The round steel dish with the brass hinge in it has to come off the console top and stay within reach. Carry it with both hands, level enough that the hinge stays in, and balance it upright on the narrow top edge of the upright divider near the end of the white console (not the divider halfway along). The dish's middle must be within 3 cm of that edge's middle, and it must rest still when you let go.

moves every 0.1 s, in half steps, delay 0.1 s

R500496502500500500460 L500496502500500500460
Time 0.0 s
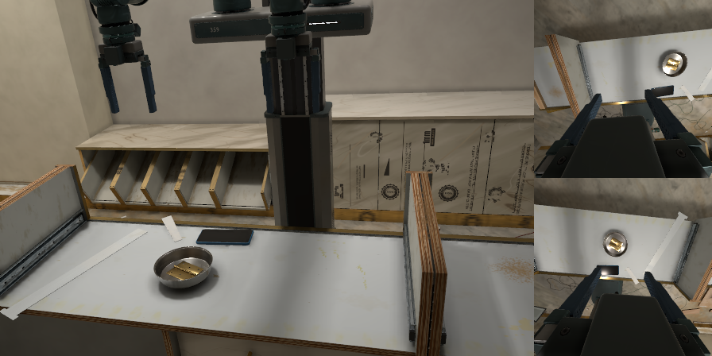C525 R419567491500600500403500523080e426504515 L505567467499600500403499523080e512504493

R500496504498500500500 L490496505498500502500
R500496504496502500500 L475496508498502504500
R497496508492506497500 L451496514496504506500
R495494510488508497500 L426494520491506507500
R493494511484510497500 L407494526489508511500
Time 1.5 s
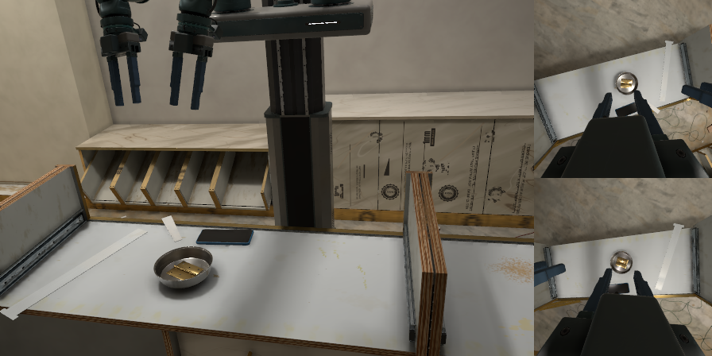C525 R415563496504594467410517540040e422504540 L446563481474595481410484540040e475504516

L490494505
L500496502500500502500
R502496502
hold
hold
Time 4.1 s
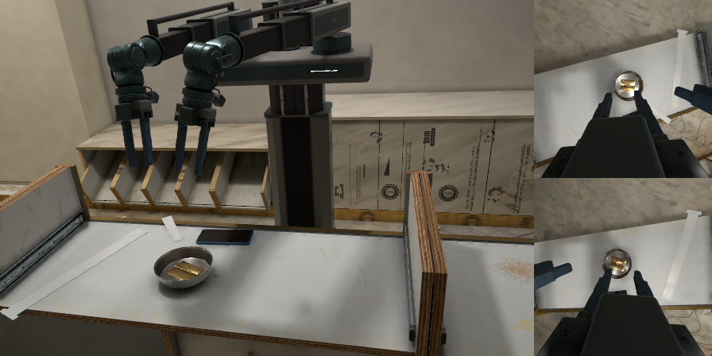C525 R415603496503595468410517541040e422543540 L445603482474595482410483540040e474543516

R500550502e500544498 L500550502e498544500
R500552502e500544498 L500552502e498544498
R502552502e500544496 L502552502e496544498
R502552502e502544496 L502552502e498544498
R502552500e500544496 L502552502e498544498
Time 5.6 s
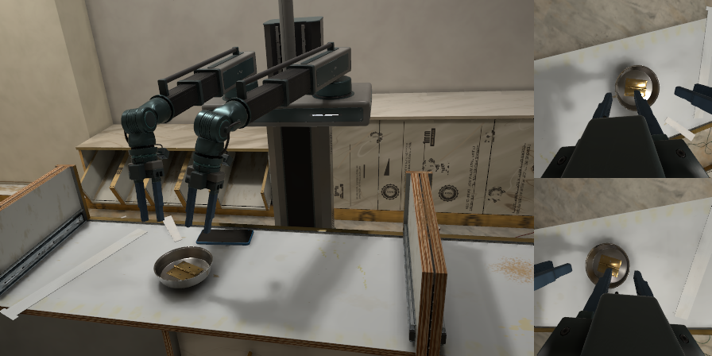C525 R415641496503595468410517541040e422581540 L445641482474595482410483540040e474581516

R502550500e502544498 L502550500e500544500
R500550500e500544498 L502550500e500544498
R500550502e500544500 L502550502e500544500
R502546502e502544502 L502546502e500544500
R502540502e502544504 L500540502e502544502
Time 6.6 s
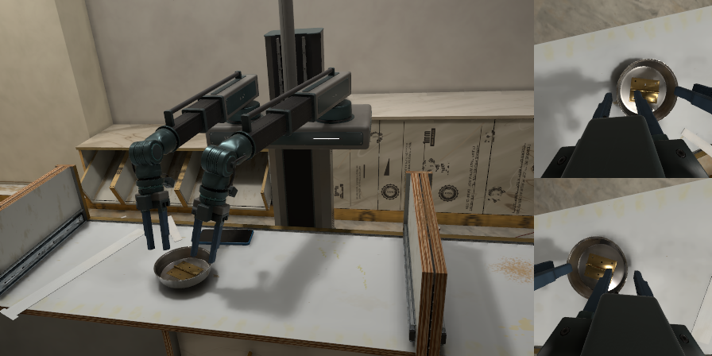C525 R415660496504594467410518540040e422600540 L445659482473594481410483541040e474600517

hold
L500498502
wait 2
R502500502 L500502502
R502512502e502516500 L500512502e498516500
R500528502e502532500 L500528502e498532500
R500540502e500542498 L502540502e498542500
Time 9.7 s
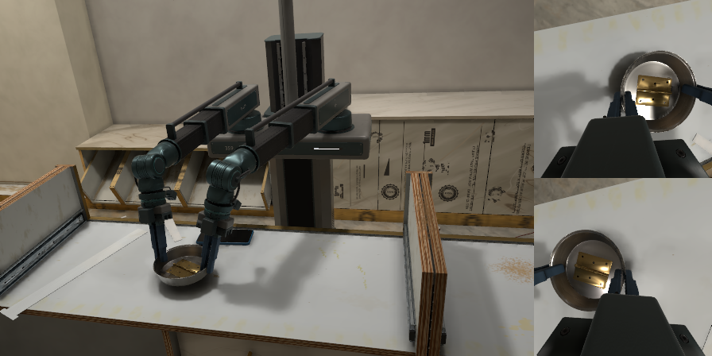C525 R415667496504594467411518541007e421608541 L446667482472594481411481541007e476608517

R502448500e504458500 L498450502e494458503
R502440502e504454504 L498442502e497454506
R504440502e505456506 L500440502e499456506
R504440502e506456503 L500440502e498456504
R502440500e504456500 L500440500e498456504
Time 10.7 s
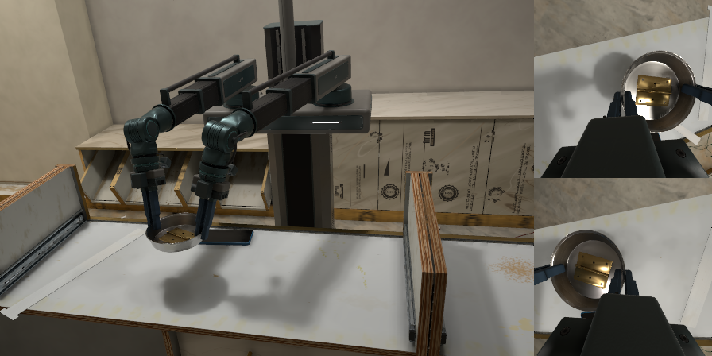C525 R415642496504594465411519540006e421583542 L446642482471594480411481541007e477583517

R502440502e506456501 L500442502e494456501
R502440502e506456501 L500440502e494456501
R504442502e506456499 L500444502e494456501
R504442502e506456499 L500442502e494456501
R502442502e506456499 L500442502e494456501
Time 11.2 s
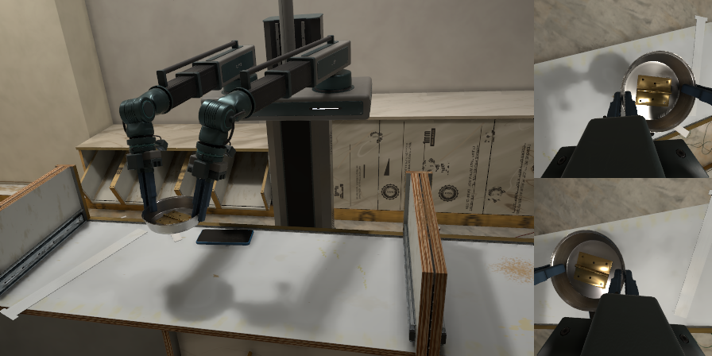C525 R415629496504594465411519540006e421570542 L446629482471594480411481541007e477570517

R502440502e504456500 L500442502e494456501
R502442502e504456498 L500442502e494456501
R504446502e506456497 L500446502e492456499
R504454502e505456490 L500454502e488456497
R502466502e505468492 L500466500e488468497
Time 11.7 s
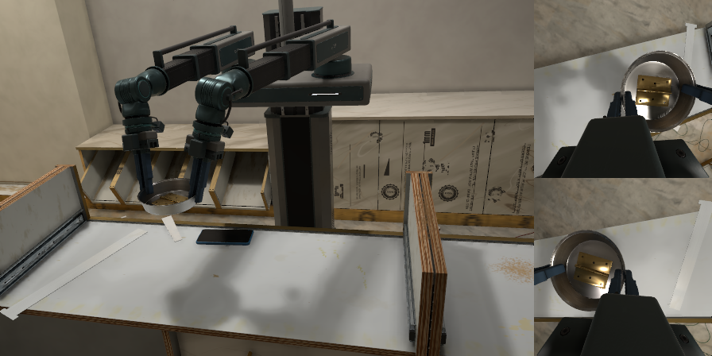C525 R415617496504594466411519541006e421558541 L446617482471594481411481541007e476558517

R502482502e504484494 L498482502e490484499
R502494502 L500494502
hold
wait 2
R516496499500498502500 L512496501498498498500
R531496495500496502500 L530496499498494498500
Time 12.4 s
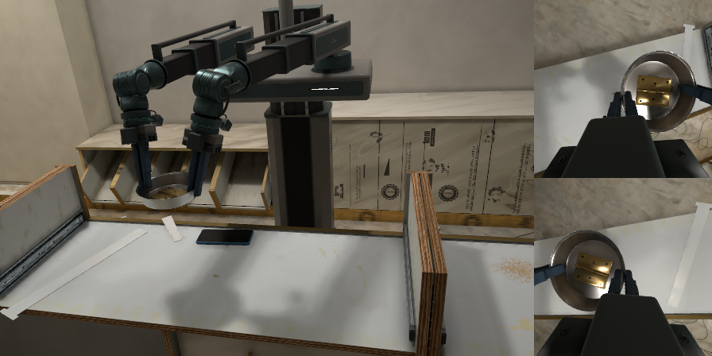C525 R415615496504594466411519541007e422556541 L446615482472594481411481541007e477556517

R555496489502492502500 L556496497498492498500
R574496484502488502500 L577496496498488498500
R590496480500484504500 L593496494498486498500
R596496478500484504500 L601496495498484496500
R600496476502484502500 L605496495498484496500
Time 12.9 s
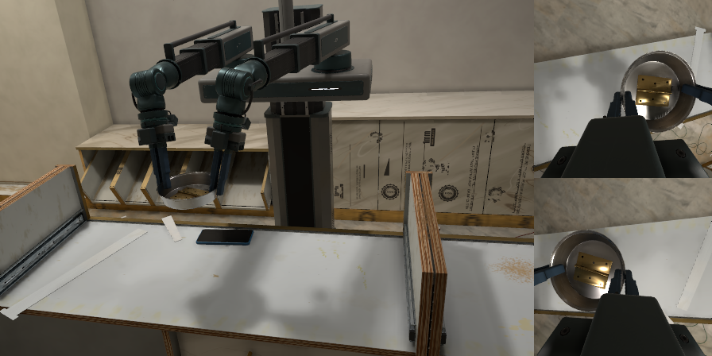C525 R432615492507594467407518532007e436556536 L464615480473594478407481532007e493556518

R600496476502484502500 L605496495500484496500
R600496476500484502500 L605498493500484498500
R600496476500484502500 L605498493498484498500
R600496476500484502500 L605498495498484496500
R600496476500484502500 L605498495498484496500
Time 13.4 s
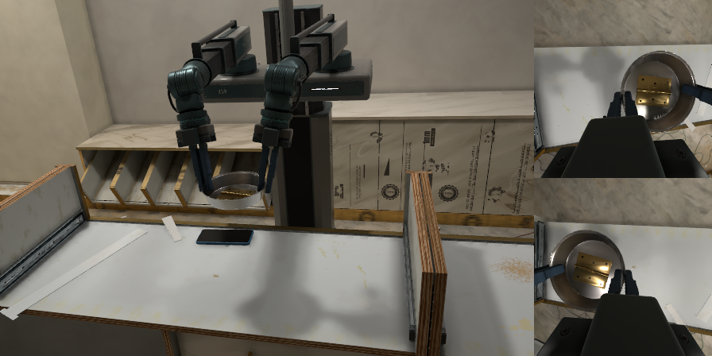C525 R458615485512594468403518519007e456556529 L492615478477594475404481519007e515556519

R600496476500484502500 L603498495500484496500
R600496476500484502500 L603498495500484496500
R600496476500484502500 L603496495500484496500
R600496478500484502500 L601496495500484496500
R600496476498484502500 L601496495500484496500
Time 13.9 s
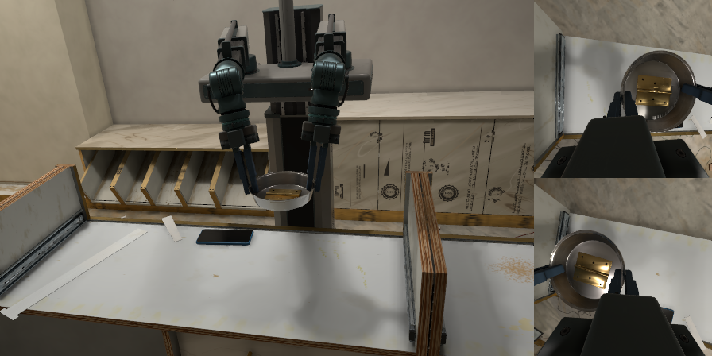C525 R485615478516594471402518505007e477556521 L520615476481594472402481504007e536556519

R600496476498484502500 L601498495498484496500
R600496476500484502500 L601498497500484496500
R602496479500484502500 L601498497500484498500
R602496477498484502500 L599496494500484498500
R600496476498484502500 L599496494500484496500
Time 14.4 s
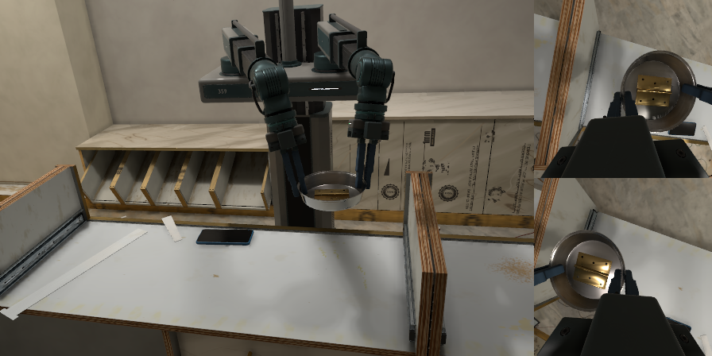C525 R512615471520594473402518490007e498556512 L547615474485594470402481490007e557556519

R600496476500484502500 L597496494500484496500
R602496479500484500500 L597496494500484496500
R602496479498484500500 L599496494500484496500
R602496479498484502500 L597496494500484496500
R594496480500486502500 L589496496500486496500
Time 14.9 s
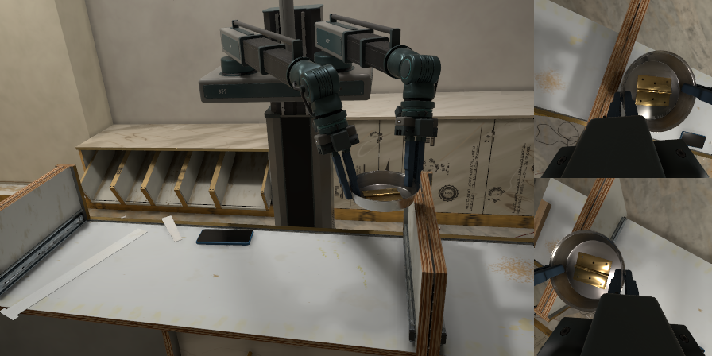C525 R537615464523594476404518478007e516556504 L571615472489594468404481478007e573556518

R584496483500486502500 L579496497500488496500
R561494489498490502500 L556496497500490496500
R539494493498494500500 L536496499
R518494500 L516496499502496498500
hold
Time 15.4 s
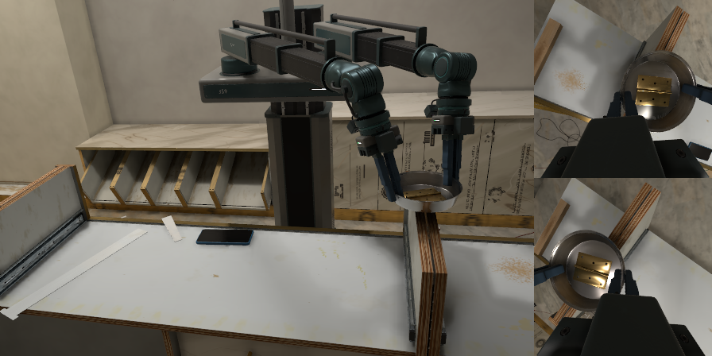C525 R557615459526594478407518468007e533556497 L590615471493594467407482468007e587556517

L498496502
L496494504500500496500
hold
L496496502
R498496502
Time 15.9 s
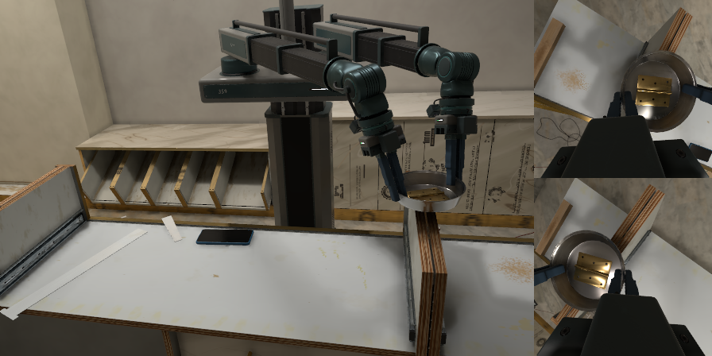C525 R557615459526594478407519468006e533556497 L590615471493594467407482468007e587556517

R498506502e504510498 L496506502e494510496
R498518504e504522500 L496518502e494522496
R496528504e504532500 L496528502e494532496
R496522502e504526500 L496522502e494526496
hold
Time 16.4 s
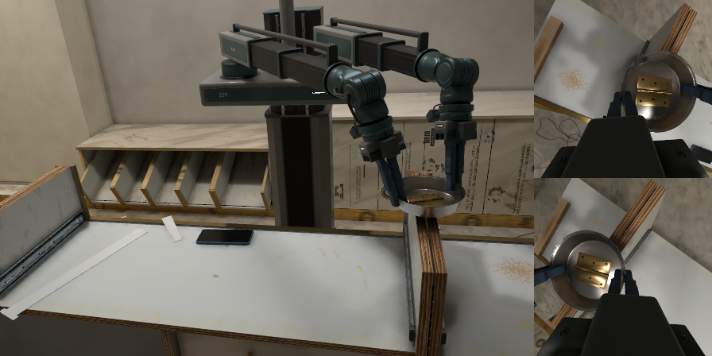C525 R557620459526594478407519468006e533561497 L590620471493594467407482468007e587561517

hold
hold
hold
R496496504500500504533 L496496502500500498533
hold
hold
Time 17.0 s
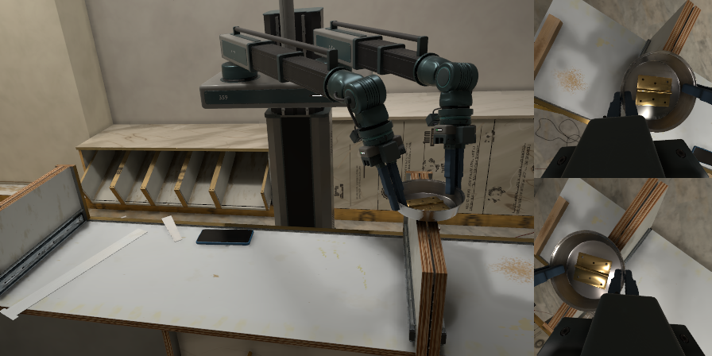C525 R557621459526594479407518468010e533561497 L590621471493594467407482468009e587561517

R496496502498500502500
hold
hold
hold
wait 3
R498490502 L500490502500500500500
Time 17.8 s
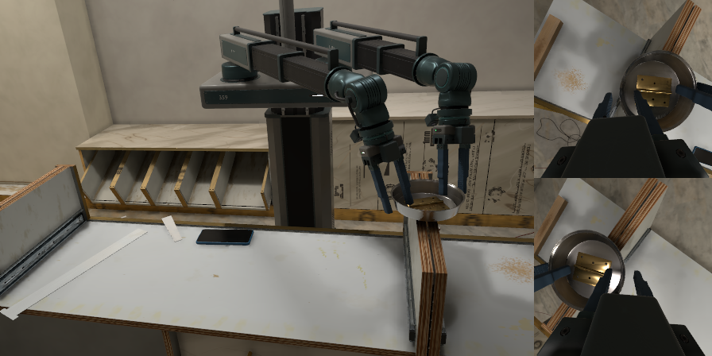C525 R557621459525594478407517468039e533561497 L590621471494594467407483467040e586561516

R498478502e498482498 L500478502e500482496
R498460504e498468500 L498460502e500468498
R498446504e498456502 L498446504e500456502
R498436502e494454503 L498436504e501454506
R498438502e496456502 L500438502e501456506
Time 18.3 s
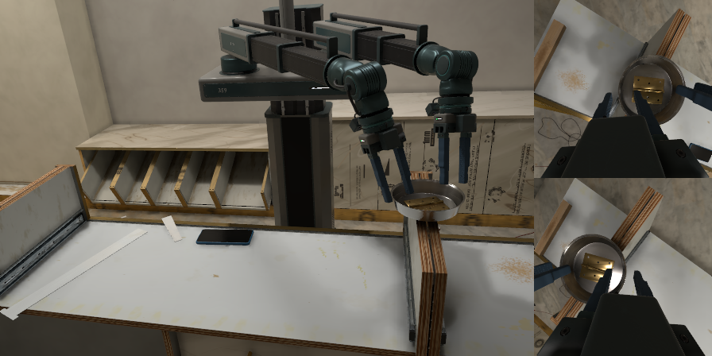C525 R557613459526594477407518468039e533555498 L590613471494594467407482468040e586555517

R500440502e498456500 L498438500e502456500
R500442502e500456498 L498442502e500456498
R500444502e502456496 L498444502e500456496
R498454504e505456492 L498454502e501456490
R498470504e504472494 L498470502e501472492
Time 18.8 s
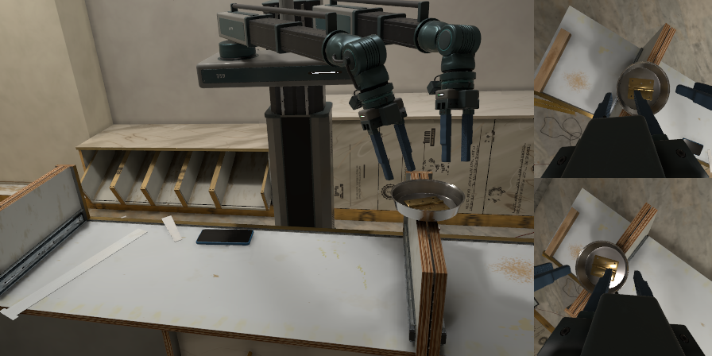C525 R557600459526594477407518468039e533542498 L590600471494594466407482468040e587542517

hold
hold
hold
hold
hold
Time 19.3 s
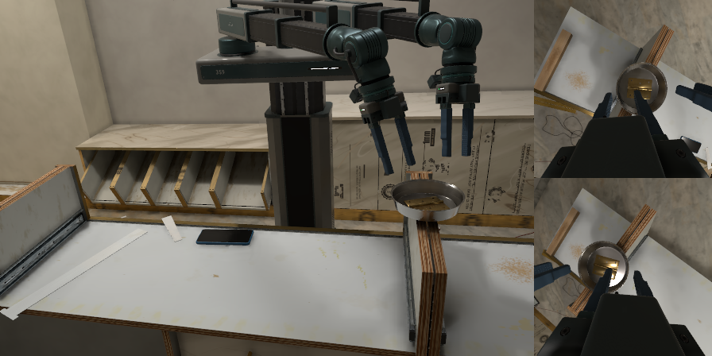C525 R557598459525594478407517468039e533539498 L590598471494594467407483467040e586539516

hold
hold
hold
hold
hold
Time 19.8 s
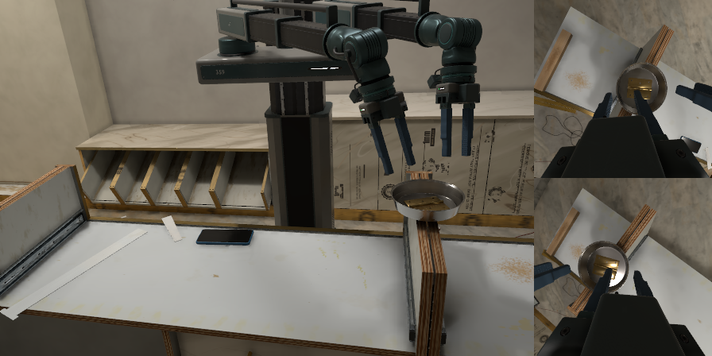C525 R557598459525594478407517468039e533539498 L590598471494594467407483467040e586539516

done
